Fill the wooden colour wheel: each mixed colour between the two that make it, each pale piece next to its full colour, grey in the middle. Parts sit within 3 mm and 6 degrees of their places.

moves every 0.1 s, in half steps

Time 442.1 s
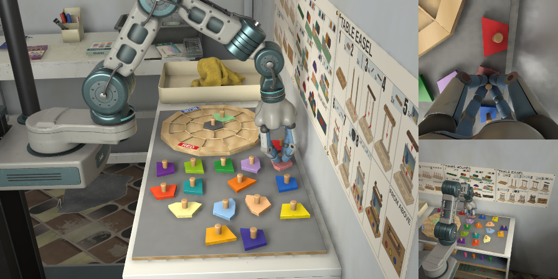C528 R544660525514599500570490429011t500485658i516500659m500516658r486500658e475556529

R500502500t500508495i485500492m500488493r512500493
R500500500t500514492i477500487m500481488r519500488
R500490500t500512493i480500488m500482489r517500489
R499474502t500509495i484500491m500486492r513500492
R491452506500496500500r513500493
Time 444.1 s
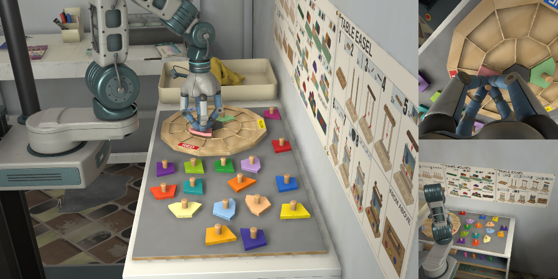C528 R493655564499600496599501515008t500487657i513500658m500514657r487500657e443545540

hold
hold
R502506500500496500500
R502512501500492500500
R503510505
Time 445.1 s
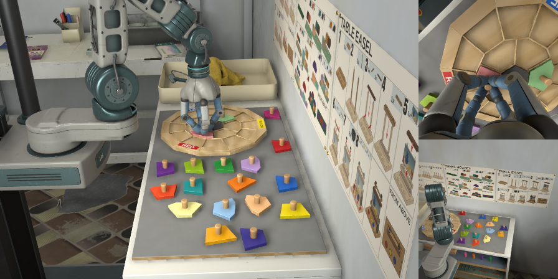C528 R494658564503600502598496519008t500487657i513500657m500514657r486500657e443545539

R500504498
Ri484499491m500486492r514499492
Rt500510495i482499490m500483491r516499491
Rt500512493i480499488m500481489r518499489
Rt500509495i484500491m500485492r515500492
R500502500t500503499i494500498m500495498r505500498
R500500500t500499500i501500500m500501500r499500500
Rt500497500i503500500m500503500r497500500
Rt500495500i505500500m500505500r495500500
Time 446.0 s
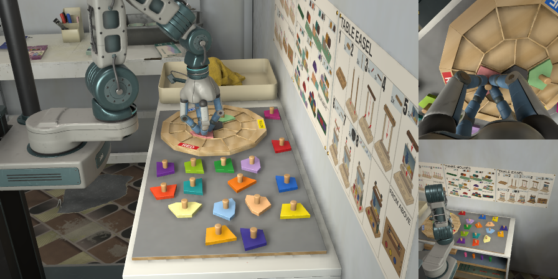C528 R494658564504600503598495519013t500485657i516500658m500517657r484500657e442545537

Rt500491500i510500499m500509500r491500500
Rt500490500m500506500r490500500
Rt500491501i505500500r490500500
R500498500t500494501
R500490500t500498501r499500501
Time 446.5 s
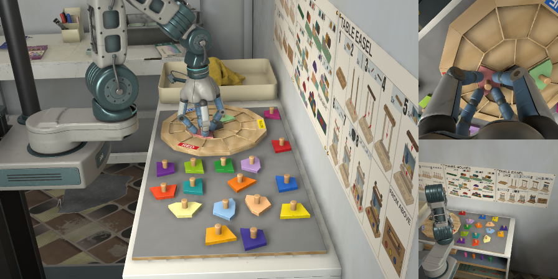C528 R494657564504600503598495519031t500473657i524500657m500523657r473500657e442545537

R500480498t500502499i495500498m500495498r506500499
R499462486500496500500t500509497i487500494m500487495r514500495
R496452468500492500500t500502500i500500501m500501500r502500500
R494462434498482500500t500501500i497500499m500498499r503500499
R490480401498472500500t500496502i506500503m500507503r494500503
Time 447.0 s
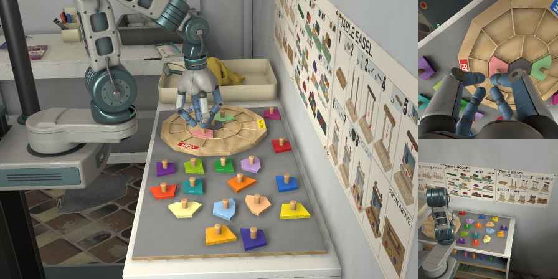C528 R492648555504600503596495528022t500478656i519500656m500518655r480500655e434545531

R487494382498468500500t500499501i505500501m500505502r496500502
R488498375498466500500i505500502r497500502
R488500375496466501500
R488500375496466501500
R486500376497466503500
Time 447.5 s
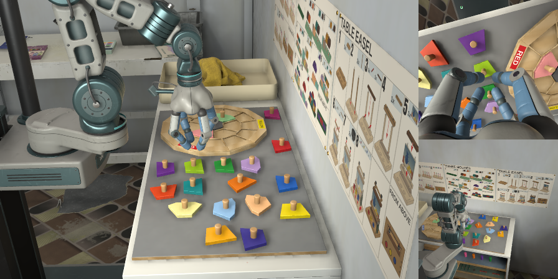C528 R489648522503600503583496556027t500477657i524500658m500523657r477500658e425546518

R488500375497466503500
R488500375496464501500
R488500375496464501500
R487500380496466501500
R489504387496470501500
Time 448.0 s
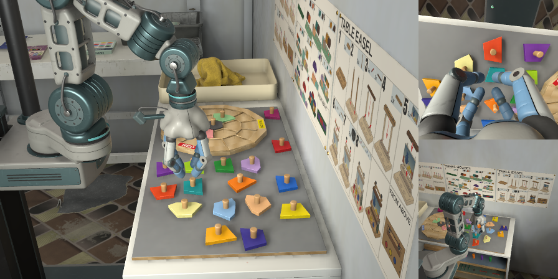C528 R485648489500600502561499579027t500477657i524500658m500523657r477500658e425545507

R489514406496474501500
R493524430498480500500
R497528462498488499500
R498524484
R500514498
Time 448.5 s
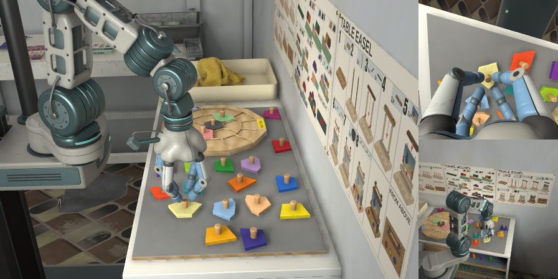C528 R484654476500600500551499586027t500477657i524500658m500523657r477500658e430546500

hold
hold
hold
R500514500
R500526500500500502500t500504501i494500500m500496501r505500500
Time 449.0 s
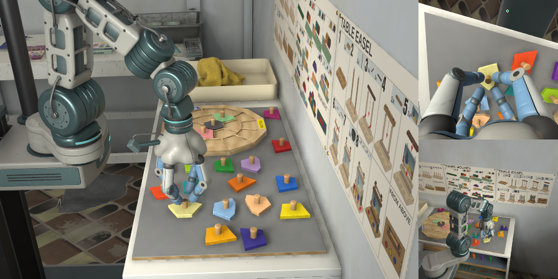C528 R484656476500600500551500586027t500477657i524500658m500523657r477500658e431546499

R500530500
R500524500t500505500i494500500m500495500r505500500
R500514500t500506500i494500500m500494500r505500500
Rt500506500i494500500m500494500r505500500
Rt500506500i494500500m500494500r505500500
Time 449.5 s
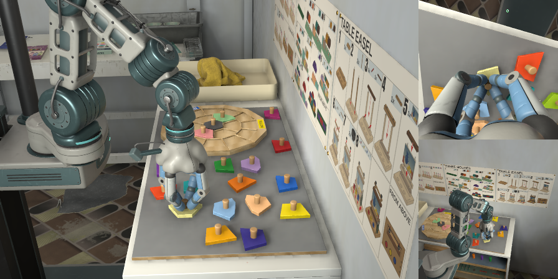C528 R484660476500600500551500586012t500485658i515500658m500516658r484500658e435547498

Rt500502499i499500499m500499499
Rt500506496i491500495m500491495r508500495
Rt500511493i483500490m500483490r516500490
R500498500t500512493i481500489m500481489r518500489
R500490500
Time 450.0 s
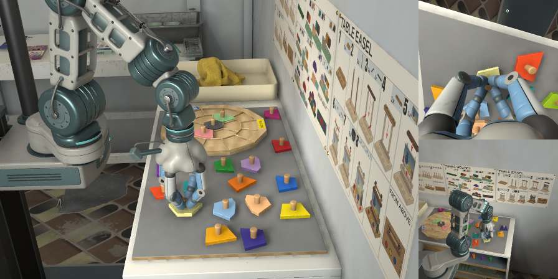C528 R484660476499600500551500586008t500487657i513500657m500514657r486500657e435547498

R500478502r516500491
R502460508500504500500
R507446519500508500500
R516446548500522498500i482500489r517500490
R523458579500534498500t500512494i480500488m500480488r519500489
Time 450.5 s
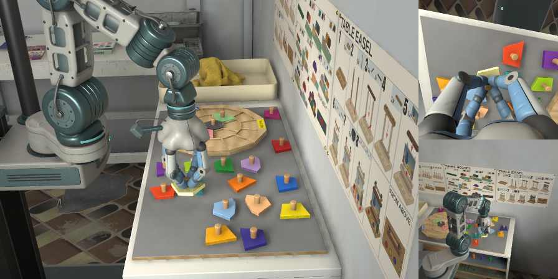C528 R486648483501600500560500580008t500487656i513500657m500514657r486500657e428545503

R532476603500544498500
R536492613501550498500
R536500615503552497500
R535500617503552497500e521500536
R537500617503552497500
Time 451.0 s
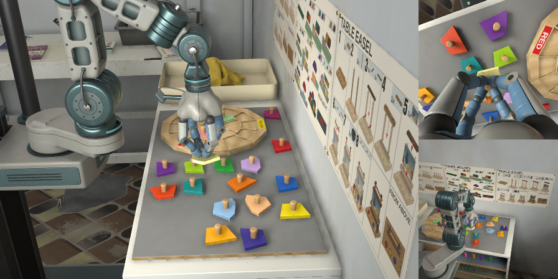C528 R494646510503600499587498549008t500487657i513500657m500514657r486500657e430545515

R537500617503552495500
R537500617503552495500
R535500617503552497500
R536500615503552497500
R536500615505552495500
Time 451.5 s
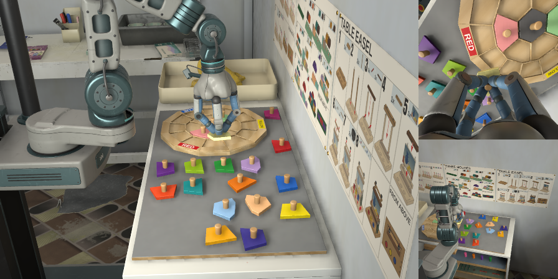C528 R505647544506600499600494499008t500487657i513500657m500514657r486500657e440545528

R535500617505552495500
R535500617505552495500
R536504613505550495500
R532510603505546497500
R523524579503536497500
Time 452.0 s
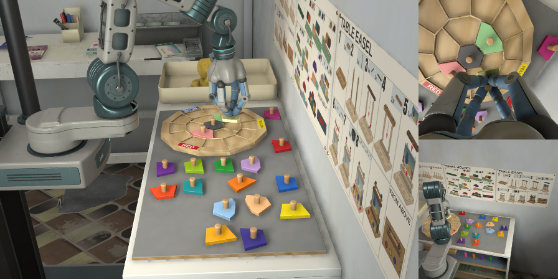C528 R515648573509600499589492456008t500487657i513500657m500514657r486500657e451547546

R517538551503524497500
R508536525503512497500
R502526508501504498500
R500514500
hold
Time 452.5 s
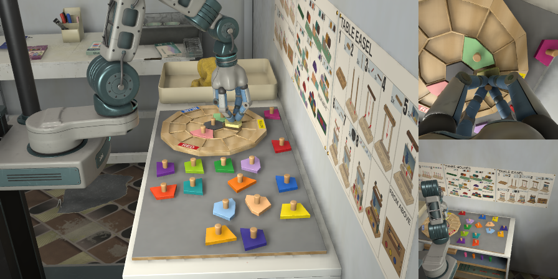C528 R516655578510599499585491449008t500487657i513500657m500514657r486500657e457549553

hold
hold
hold
hold
R500506500500496500500
R498512499498492500500
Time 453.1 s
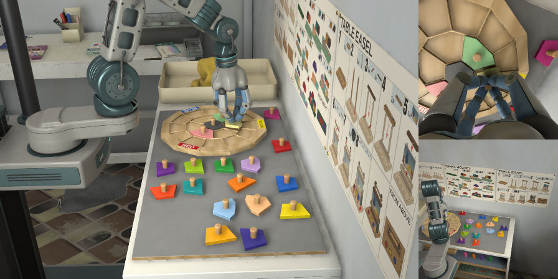C528 R516656578510599499586491450008t500487657i513500657m500514657r486500657e457549552

R494510499499494502500
R492504500
R496504499500500508500
R501506498501500512500
R504506499501500512500
